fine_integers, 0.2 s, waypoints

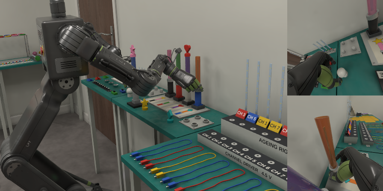R 627 -129 863, 66 8 -74, 13 -99 0, 23, tips 15 20 124, 15 73 125, 6 43 68, -10 40 61, -22 39 55. L 405 260 825, 0 0 -100, -84 -54 0, 33, tips 15 -14 124, 15 -80 125, 6 -43 74, -10 -40 66, -22 -39 59. Base. Camera -183 -1518 1352, 34 89 -31, 93 -37 -6
62694,-12938,86261,-28870,-1906,-11069,2300,1453,2038,12408,1544,7343,12545,623,4333,6810,-975,3996,6086,-2151,3931,5522,40460,25954,82546,27567,-15060,6,3314,1474,-1355,12407,1531,-8001,12536,643,-4338,7370,-1007,-4032,6621,-2175,-3909,5933,0,0,0

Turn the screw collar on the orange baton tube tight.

62705,-12895,86241,-28806,-2167,-11028,2305,1482,2069,12408,1576,7316,12544,624,4333,6965,-978,3999,6186,-2134,3930,5628,40467,25952,82552,27572,-15059,1,3307,1486,-1336,12408,1535,-8005,12534,644,-4339,7380,-1012,-4008,6567,-2154,-3904,5936,2,-1,-3
